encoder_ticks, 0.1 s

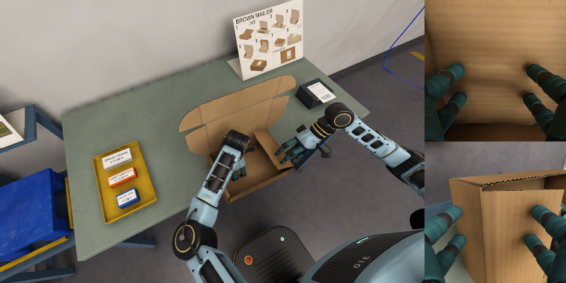R joints 25 44 -23 118 83 -88 -43, 415 -123 897, 1 62 -79, 3 78 62, 72, tips 19 -43 131, 19 45 131, -19 42 131, -19 -43 131. L joints 58 19 -64 84 59 -99 54, 494 63 817, 0 0 -100, -100 3 0, 64, tips 19 41 131, 19 -40 131, -19 -41 131, -19 41 131. Torso joints 643. Base. Camera 256 255 1561, 46 -20 -87, -45 -89 -3
2328,2548,1786,3385,2998,1042,1561,72,19,-43,131,19,45,131,-19,42,131,-19,-43,131,2713,2262,1316,3005,2715,918,2662,64,19,41,131,19,-40,131,-19,-41,131,-19,41,131,643,0,0,2048

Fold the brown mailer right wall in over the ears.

2525,2469,1591,3371,2847,871,1719,71,19,-43,131,19,44,131,-19,43,131,-19,-43,131,2706,2260,1310,2996,2711,928,2656,64,19,41,131,19,-39,131,-19,-41,132,-19,40,131,642,0,0,2048
